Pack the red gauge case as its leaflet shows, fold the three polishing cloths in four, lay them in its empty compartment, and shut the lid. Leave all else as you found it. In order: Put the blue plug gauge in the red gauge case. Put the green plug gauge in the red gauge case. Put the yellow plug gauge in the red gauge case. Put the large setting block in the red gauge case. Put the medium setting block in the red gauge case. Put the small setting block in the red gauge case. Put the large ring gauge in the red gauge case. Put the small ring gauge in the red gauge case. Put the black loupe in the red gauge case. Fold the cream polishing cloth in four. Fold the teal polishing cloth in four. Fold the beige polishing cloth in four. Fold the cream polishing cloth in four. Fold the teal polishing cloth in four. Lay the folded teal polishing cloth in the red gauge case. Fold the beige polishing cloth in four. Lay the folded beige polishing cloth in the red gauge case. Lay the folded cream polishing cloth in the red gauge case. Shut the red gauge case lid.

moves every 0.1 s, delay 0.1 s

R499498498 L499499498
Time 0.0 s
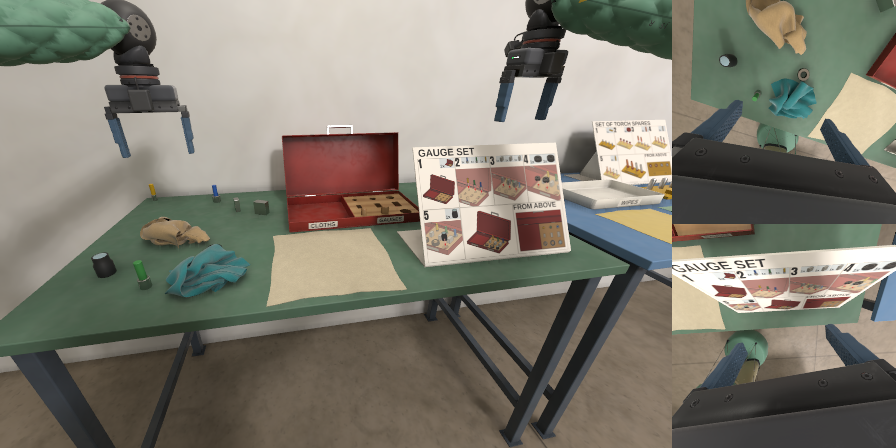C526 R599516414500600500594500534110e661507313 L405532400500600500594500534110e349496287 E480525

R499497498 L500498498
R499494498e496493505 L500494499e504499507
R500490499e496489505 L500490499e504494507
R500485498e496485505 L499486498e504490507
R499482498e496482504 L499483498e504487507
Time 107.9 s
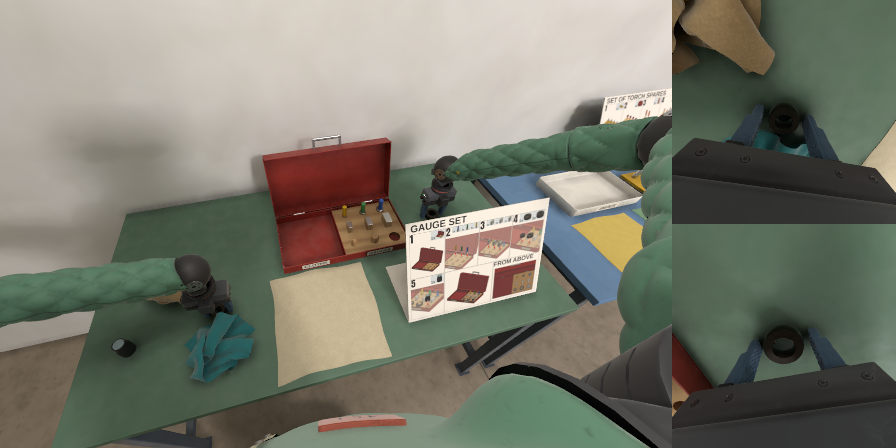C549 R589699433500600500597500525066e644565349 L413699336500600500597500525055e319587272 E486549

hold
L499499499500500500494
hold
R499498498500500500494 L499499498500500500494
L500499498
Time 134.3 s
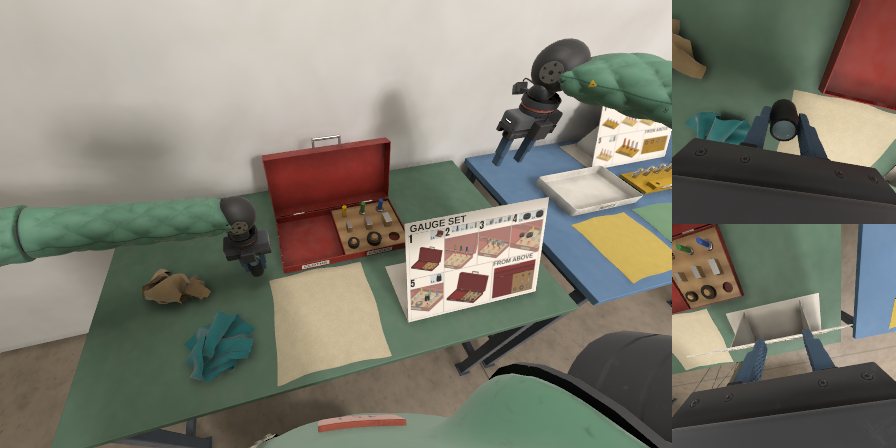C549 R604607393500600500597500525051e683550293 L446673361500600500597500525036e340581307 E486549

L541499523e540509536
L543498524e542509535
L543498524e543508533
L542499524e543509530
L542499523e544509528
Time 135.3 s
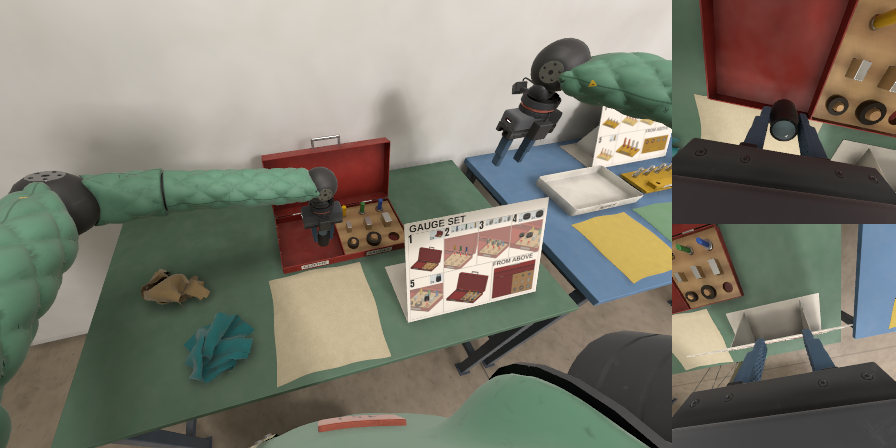C549 R603607393500600500597499525051e682550293 L493673387500600499597500525036e384587336 E486549

L546499516e552507518
L546500515e553507516
L546500515e554508514
L547499516e557507512
L547500515e558507510
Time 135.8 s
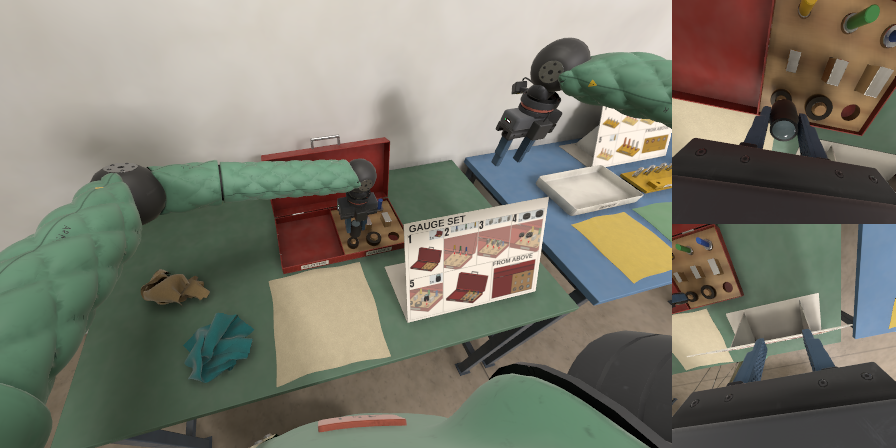C549 R603607392500600500597500525051e682550293 L518674396500600499597500525036e409589344 E486549

L544501512e555507507
L541503509e553509504
L537505506e550509502
L532507503
L524509501
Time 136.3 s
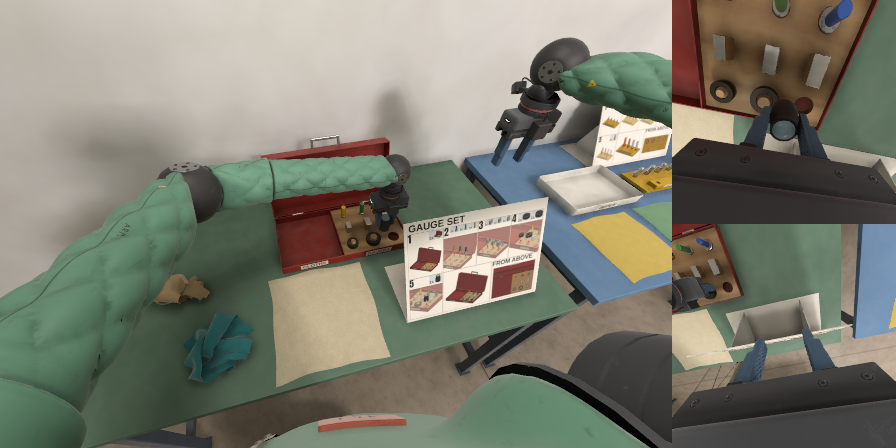C549 R602607392500600500597500525051e681550293 L541677402500600499597500524036e431592346 E486549

L518511499
L509513498
L504513498
L500512499
L499511499
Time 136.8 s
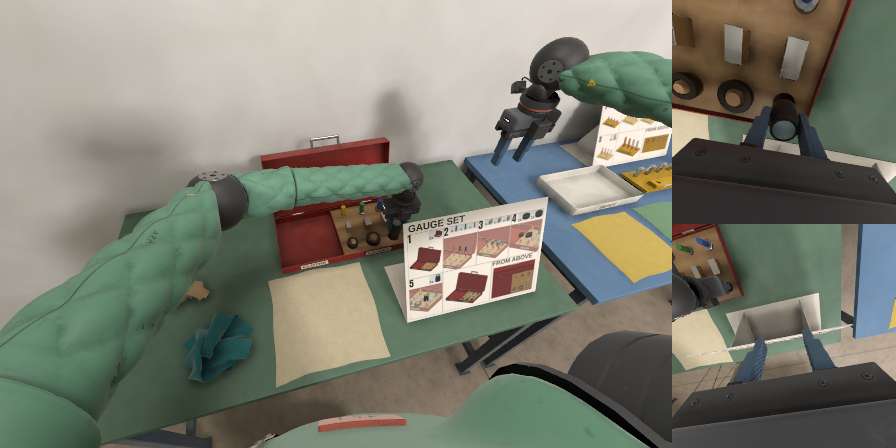C549 R602607392500600500597500525051e681550293 L548684402500600500597500525036e438597345 E486549

L499507498
L500504498
hold
hold
hold
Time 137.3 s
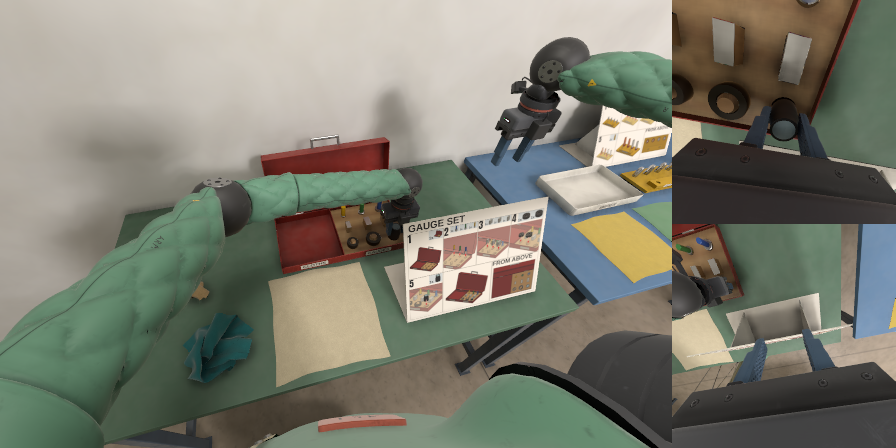C549 R602607392500600500597500525051e681550293 L548688402500600500597500524036e439599344 E486549

hold
hold
L498497498
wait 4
L500499498
L500500498
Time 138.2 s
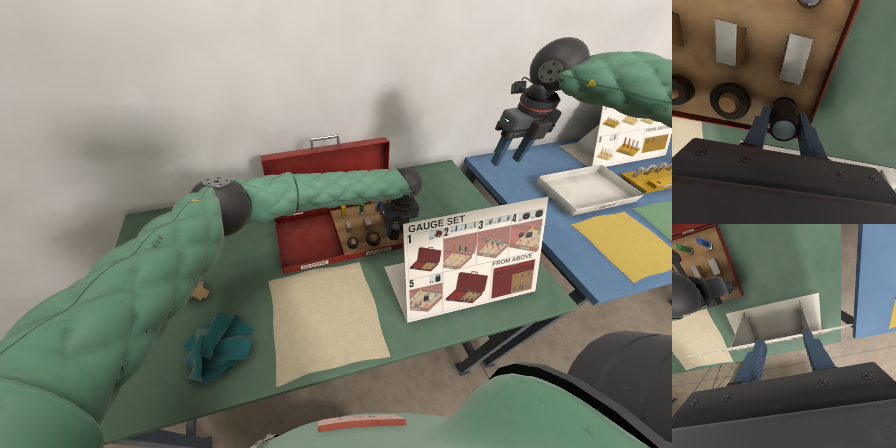C549 R602607392500600500597500525051e681550293 L547688402500600500597500525036e439599344 E486549

L500500499
L499501499
L499502499e512501499
L499502499
L499502498
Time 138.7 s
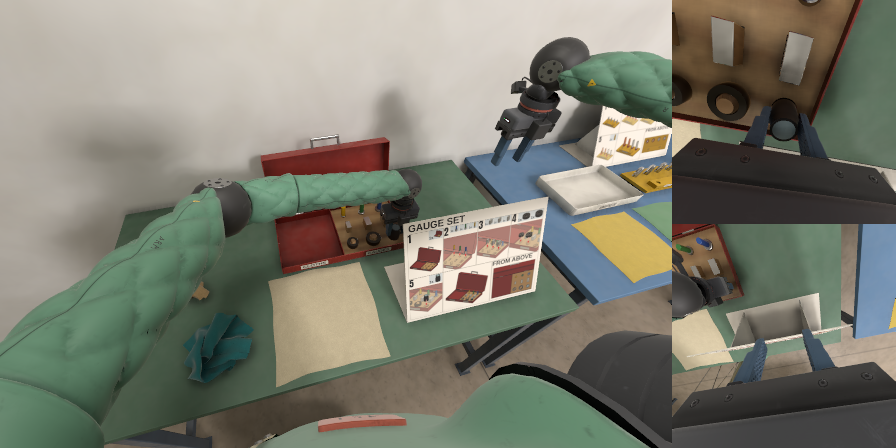C549 R602607392500600500597500525051e681550293 L547689402500600500597500524036e439599344 E486549

L499501498
L499500498
hold
hold
L500500498
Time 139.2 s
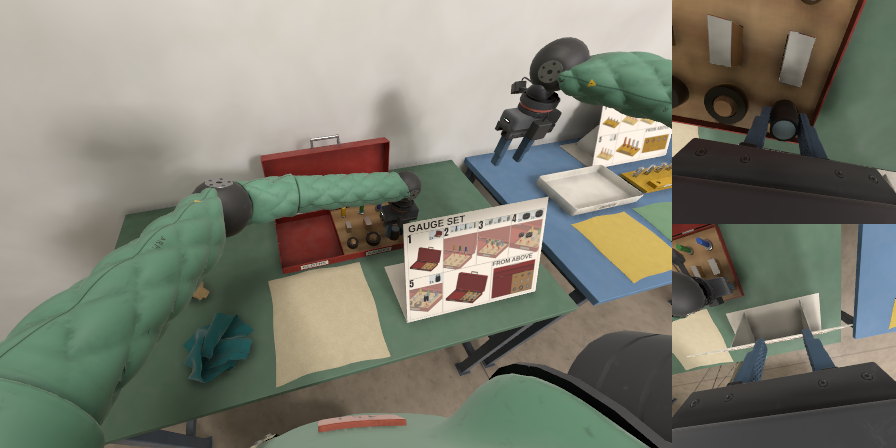C549 R602607392500600500597500525051e681550293 L547690402500600500597500525036e439599344 E486549

L500501498
L499502498
L499503498
L499503498
L500502498
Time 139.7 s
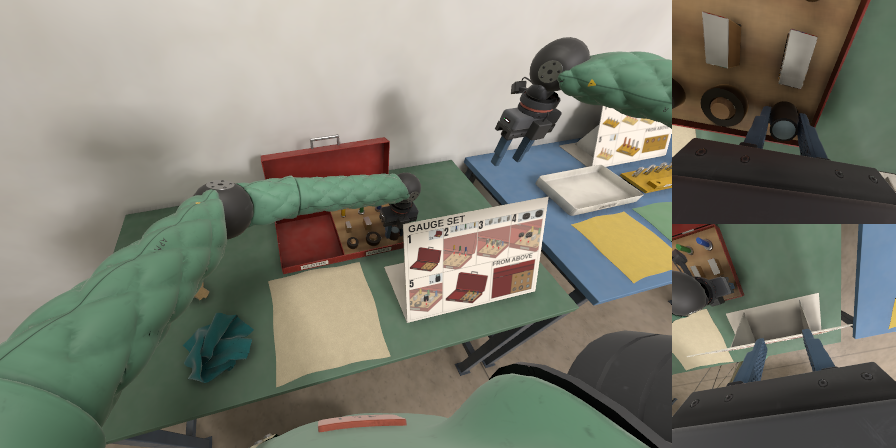C549 R602607392500600500597500525051e681550293 L547693402500600500597500525036e440600343 E486549

hold
hold
hold
L499499498500500500511
hold
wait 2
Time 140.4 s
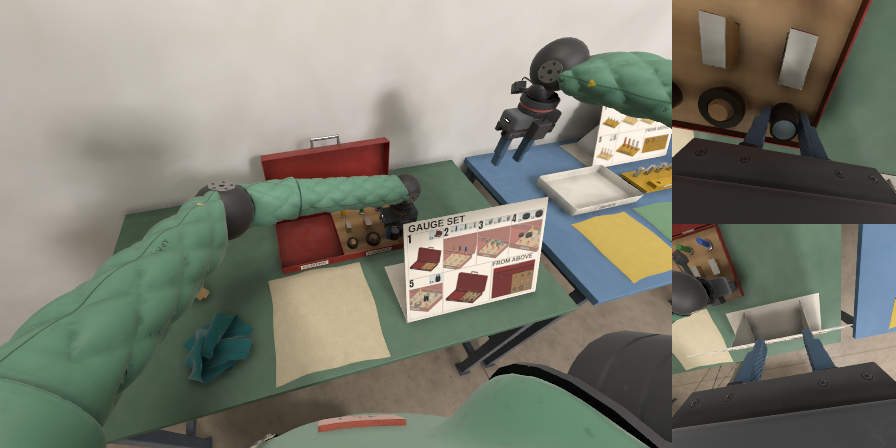C549 R602607392500600500597500525051e681550293 L547693402500600500597500524047e440601343 E486549

L499498499
hold
hold
L499493499
L499488499
R498498498 L498481498
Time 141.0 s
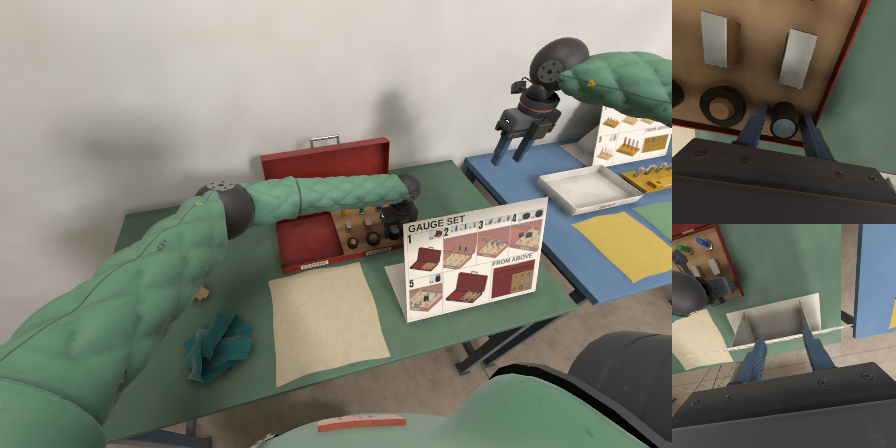C549 R602607392500600500597500525051e681550293 L547691402500600500597500524047e440600343 E486549

R496498497 L496475498
R490499494 L488473497e492488504
R483499490 L479474495e483487504
R474500487 L468481493e475492502
R466501484 L460486491e468495500
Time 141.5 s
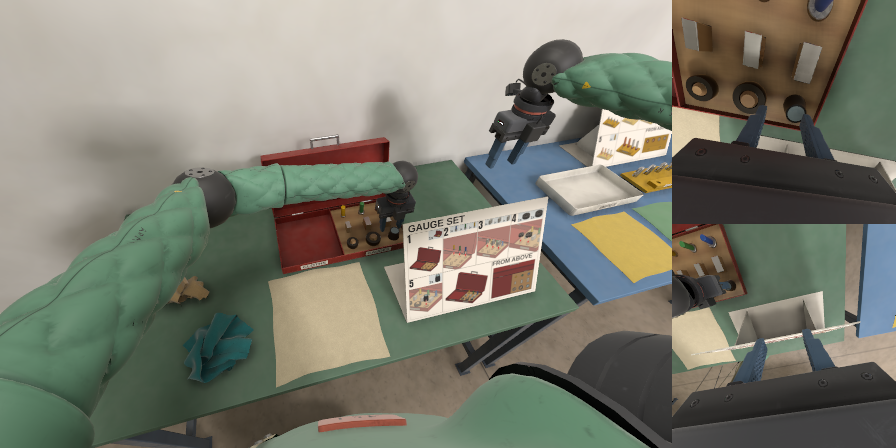C549 R595607389500600500597499525051e680548296 L539679401500600500597500525047e427593346 E486549

R462501482 L455491490e463498497
R460501481 L452492490e461498495
R460501480 L452494489e461498493
R459502479 L452495487e462498492
R459503478 L456497484e464498491
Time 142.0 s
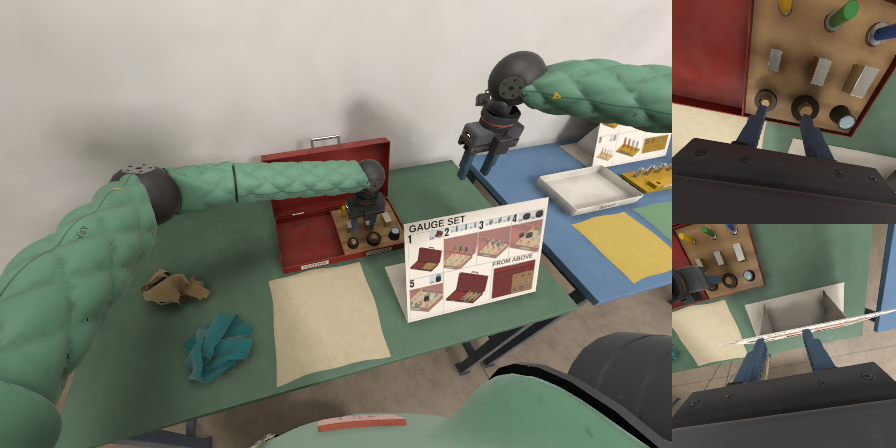C549 R575609380501600501597499525051e676544305 L515676395500600500597500524047e403590342 E486549

R458504477500501500500 L457499481
R457504477 L459501479
R457505477e478485534 L461502478499501500497
R456505476 L461502476
R455505476 L461502475e468498485
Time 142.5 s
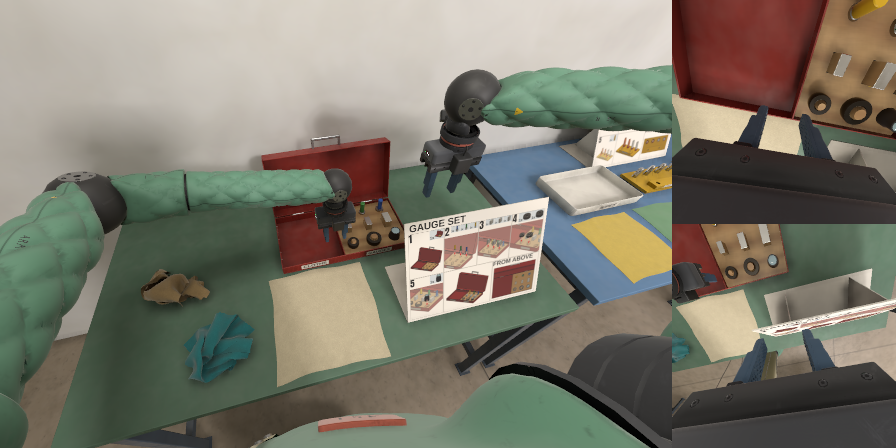C549 R552612368501600501597499524051e667536321 L493677385500600500597500524044e381589334 E486549

R454506476499501501500 L462503475e469499484
R456505476 L463502477e470500483
R457506476 L462503476500501500500e470499482
R456505475 L462502476
R455506476500501500500 L462503476
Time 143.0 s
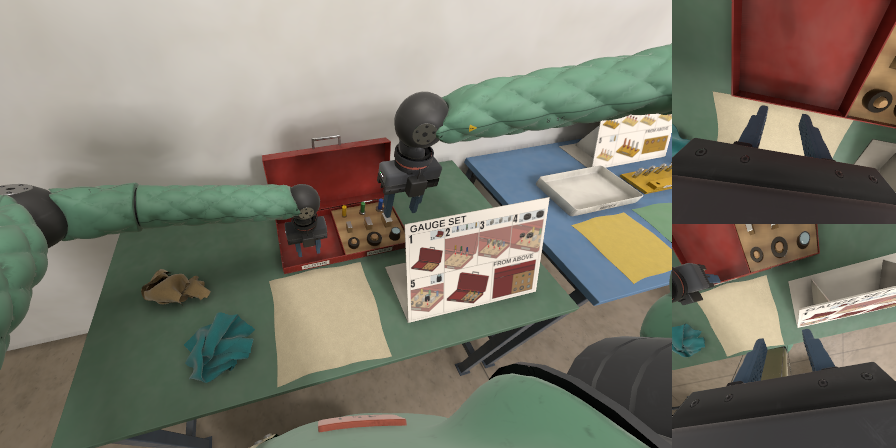C549 R529616356500600500597500523051e649530342 L473679372500600500597500523044e362587323 E486549

R456506476e455493539 L463503476500500500497
R458510475e454497537 L467503479
R462514474e455502534 L474504482
R467520473e457508531 L482505487
R472525472500500501497e458514528 L489505491
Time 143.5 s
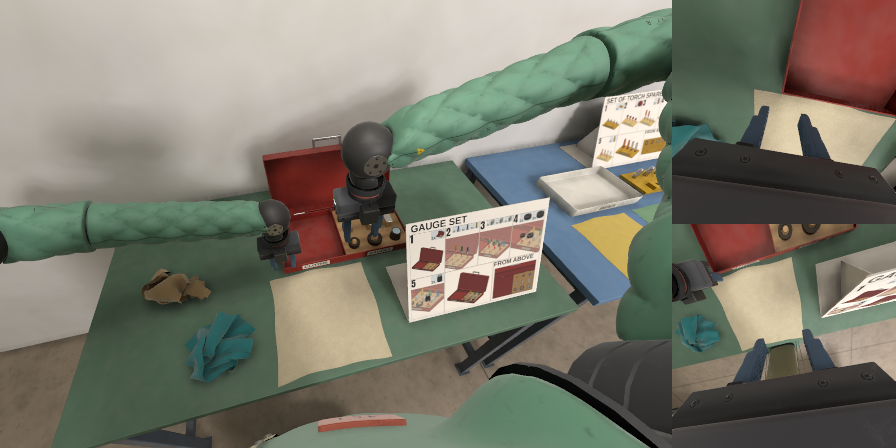C549 R509623343501600500598499522051e626529361 L459682363501600500597499523041e350587313 E486549

R474530471e457519527 L493505494500501501500
R476531471e458521525 L496505497
R477533470 L498507497500500500500
R475533470 L498506497
R475533470 L497506496
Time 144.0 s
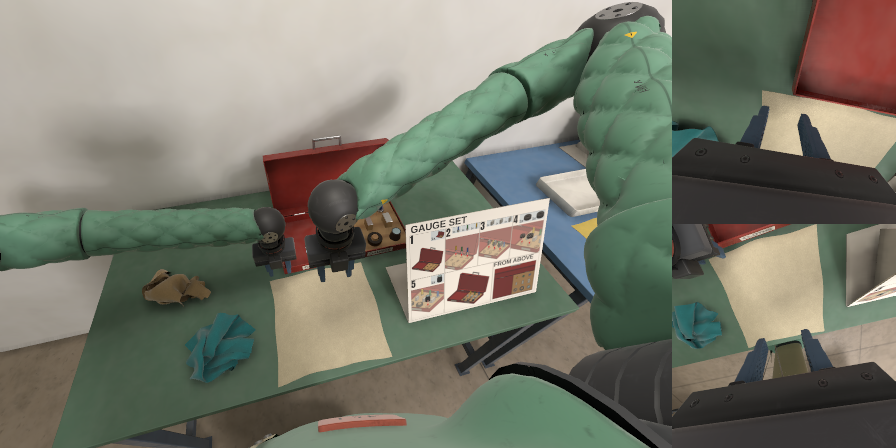C549 R495642328500600500598500522048e602541374 L456686361500600500598500522041e348589311 E486549

R476532470500500500497 L497505497
R477531471e455531513 L497506497
R477532471500500500496e455532510 L498506497
R477533471e456535507 L498506497
R477533470 L498506498
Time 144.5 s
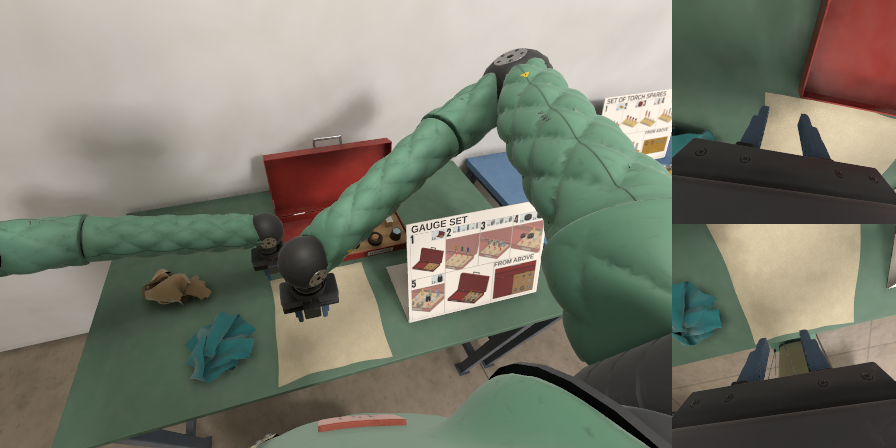C549 R483660312501600499598499522044e576559381 L455690360500600500598500522041e348591310 E486549

R478533471 L498507497
R478531473501500501500 L498504498
R481533474 L499504497e503501502
R485532478 L500503498
R489532483 L501501499
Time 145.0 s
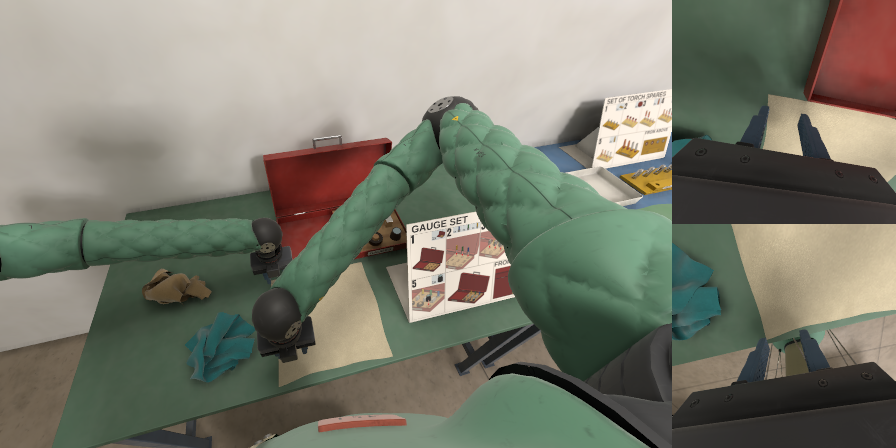C549 R472678299500600500598500522044e556580380 L454693359500600500597500522041e348591309 E486549

R493532487 L501501499
R495528491
R497522493 L501499499
R499515495e497508498
R500510496
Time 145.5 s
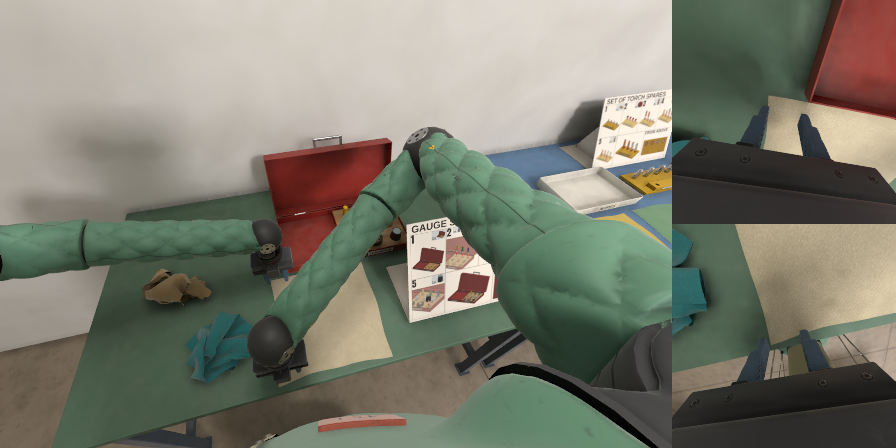C549 R468692294500600500598500522044e550592376 L454693359500600500598500522041e348592309 E486549

R500504499
hold
hold
R501499499
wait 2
R502499499 L502499499
R503499500 L503499499
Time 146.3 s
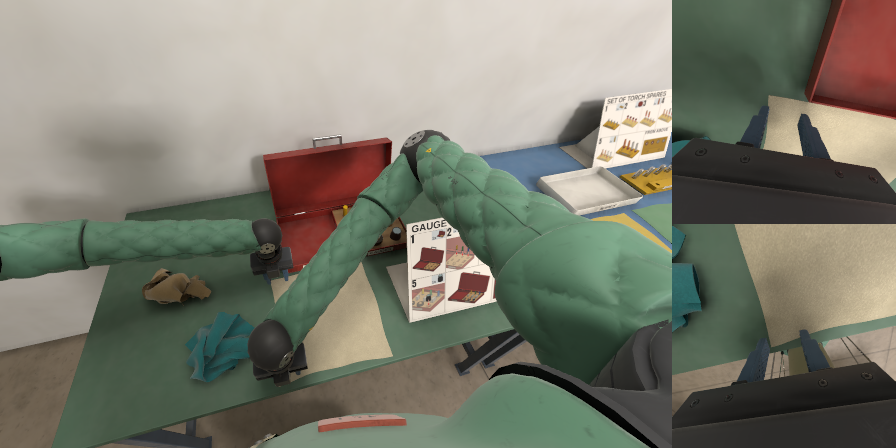C549 R468693294500600500598500522044e549592376 L454693359500600500598500522041e348592309 E486549

R503499500
L502499500
hold
hold
R502502499 L501501499
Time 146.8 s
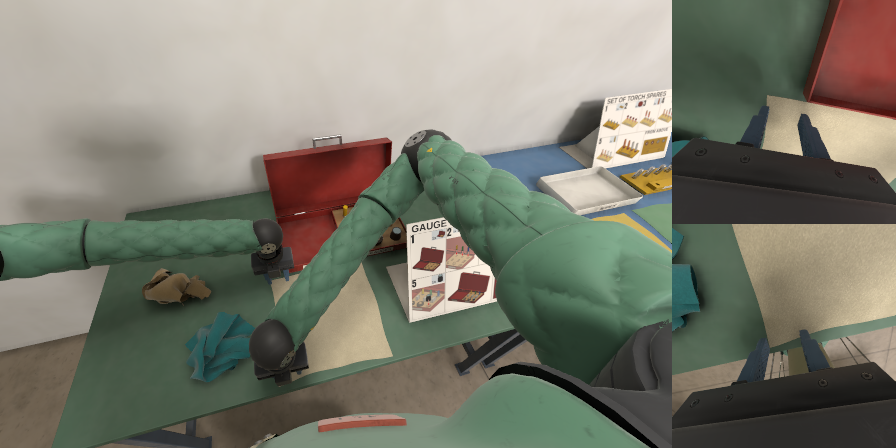C549 R469693294500600500598500522044e550592376 L454693359500600500598500522041e348592309 E486549

R502506499 L502505499
R502509500 L503509499
R503511500 L504511500
R503510500 L503509500
R502507500 L502506499
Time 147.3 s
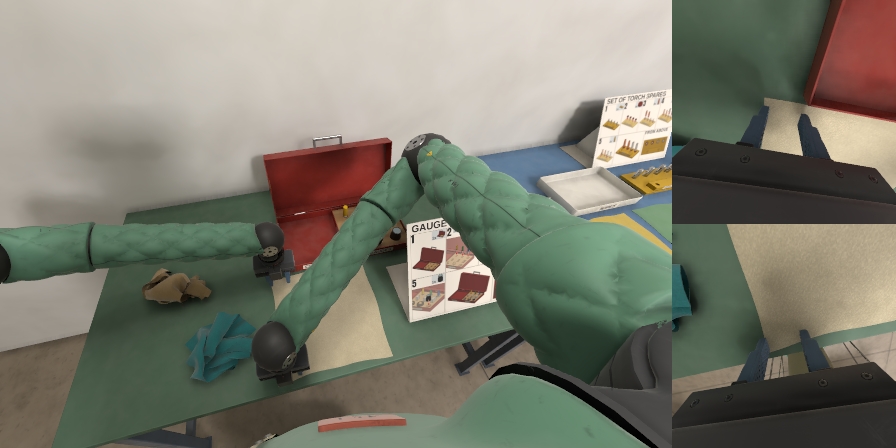C549 R469698294500600500598500522044e551595375 L455698359500600500598500522041e350595310 E486549

R501504499 L501504499
R501504499500500500497
hold
hold
hold
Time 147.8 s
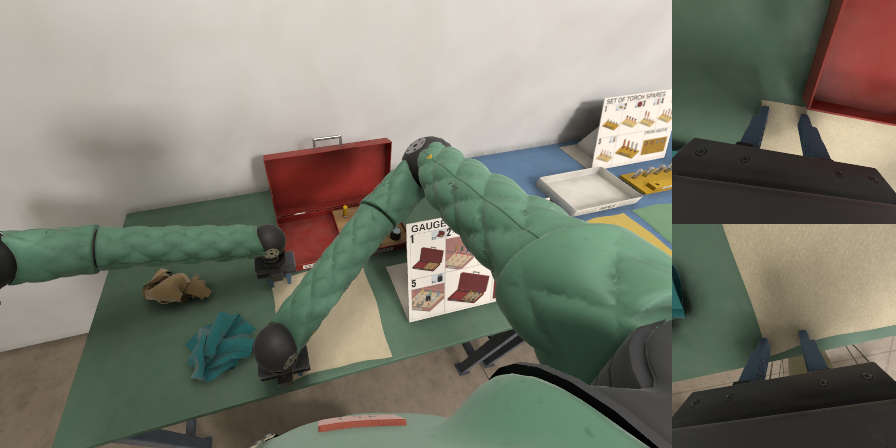C549 R469699295500600500598500522041e551595376 L455699360500600500598500522041e350596310 E486549

hold
R502503500500500500492 L501502499499500500492
hold
R501503499500500500495
L500501499500500500492
hold
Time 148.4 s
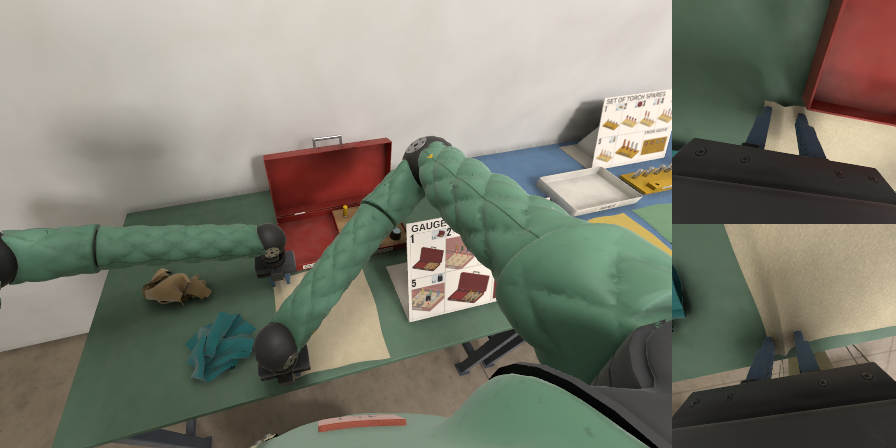C549 R469699295500600500598500522028e551595376 L455699360500600500598500522030e350595310 E486549

hold
R502503499500500500493 L500501498500500501492
hold
L501501499500500500500
R501503499500500500495 L501501499500500500494
